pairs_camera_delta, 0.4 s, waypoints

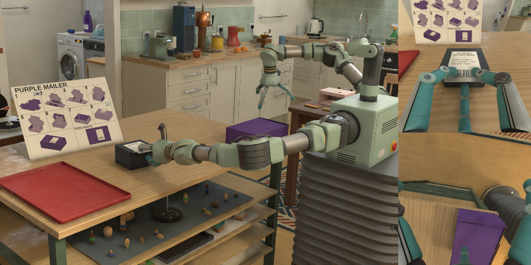R 340 -147 2334, 7 90 43, 46 36 -81, 142, tips 0 -108 127, 93 53 131, -95 55 129. L -192 68 1829, -63 0 78, 59 -64 48, 32, tips 0 23 147, 21 -12 147, -22 -12 146. Base. Camera 1587, 3 -95 -30

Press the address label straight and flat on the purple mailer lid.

R: position x=+0 y=+0 z=+0 thumb thumb_x=+0 thumb_y=-1 thumb_z=-1 index index_x=+3 index_y=+1 index_z=-3 middle middle_x=-1 middle_y=+0 middle_z=-1 | L: position x=+0 y=+0 z=+0 grip=-14 thumb thumb_x=+0 thumb_y=-8 thumb_z=+0 index index_x=-6 index_y=+4 index_z=+0 middle middle_x=+6 middle_y=+3 middle_z=+0
